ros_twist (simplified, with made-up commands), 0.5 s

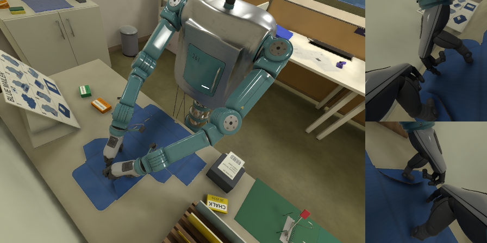R 621 -39 17, 4 -10 -99, 93 38 0, 51, tips 15 2 124, 15 93 125, 6 44 74. L 659 40 21, 23 -18 -96, -75 60 -29, 30, tips 16 -16 107, 16 -77 107, 6 -44 74. Base. Camera 748 331 728, -55 -33 -77, -65 75 15

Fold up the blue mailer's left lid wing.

right_twist: {linear: {x: 0.000, y: 0.000, z: 0.000}, angular: {x: 0.00, y: 0.00, z: 0.00}}
right_gripper: {position: 0.050}
right_thumb: {thumb_x: 0.000, thumb_y: 0.000, thumb_z: 0.000}
right_index: {index_x: 0.001, index_y: -0.005, index_z: 0.000}
right_middle: {middle_x: 0.000, middle_y: 0.000, middle_z: 0.000}
left_twist: {linear: {x: -0.009, y: 0.069, z: 0.052}, angular: {x: -0.01, y: -0.25, z: -0.46}}
left_gripper: {position: 0.030}
left_thumb: {thumb_x: 0.000, thumb_y: 0.000, thumb_z: 0.000}
left_index: {index_x: 0.000, index_y: 0.000, index_z: 0.000}
left_middle: {middle_x: 0.000, middle_y: 0.000, middle_z: 0.000}
cmd_vel: {linear: {x: 0.000, y: 0.000}, angular: {z: 0.000}}
